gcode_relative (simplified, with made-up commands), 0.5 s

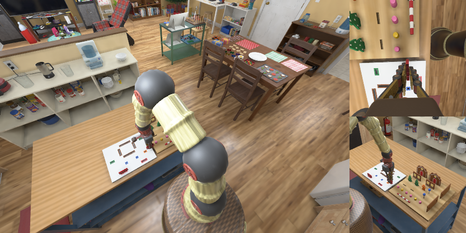R 501 33 952, 1 -1 -100, -100 6 -1, 7. Base. Camera 40 148 1846, 50 -37 -78, -58 -81 0

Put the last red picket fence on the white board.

G91 G1 X-36.1 Y73.3 Z-19.2 A0.2 B0.2 C0.0 S0.3
